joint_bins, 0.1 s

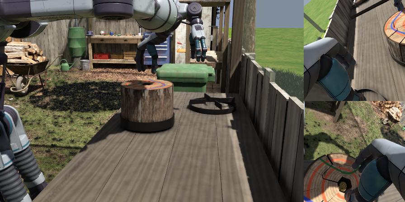R joints 103 19 -99 88 130 -69 -74, 575 131 1119, 0 1 -100, -68 73 1, 60, tips 21 18 153, 30 99 155, 6 99 155. L joints 105 41 -104 53 136 -73 -76, 832 328 1148, 0 0 -100, -16 99 0, 85, tips 21 -5 153, 30 -110 155, 6 -111 155. Torso joints 560. Base. Camera 563 -1286 1344, 2 97 -26, 100 -2 -1

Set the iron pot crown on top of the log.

128 128 128 128 129 127 128 151 128 128 128 128 128 128 128 128 128 128 128 128 127 128 128 128 182 128 128 128 128 128 128 128 128 128 128 128 128 128
